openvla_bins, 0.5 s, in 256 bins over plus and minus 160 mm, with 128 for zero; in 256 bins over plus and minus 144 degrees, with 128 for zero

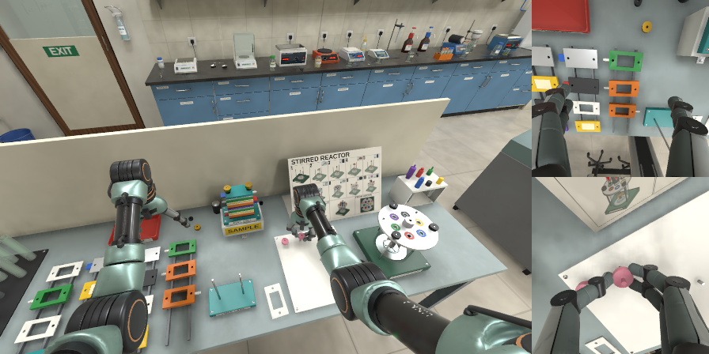R 139 232 866, 3 74 67, 97 13 -19, 17, tips 0 -16 143, 12 18 146, -12 17 146. L -331 164 698, 0 74 68, 98 -15 16, 126, tips 0 75 145, 12 -74 147, -12 -74 147. Base. Head -12 42. Camera 795, 0 -74 -67

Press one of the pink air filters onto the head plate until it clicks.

195 91 88 128 130 130 5 128 128 128 128 128 128 128 128 128 128 128 128 128 128 128 255 128 128 128 128 128 128 128 128 128 128 128 128 128 128
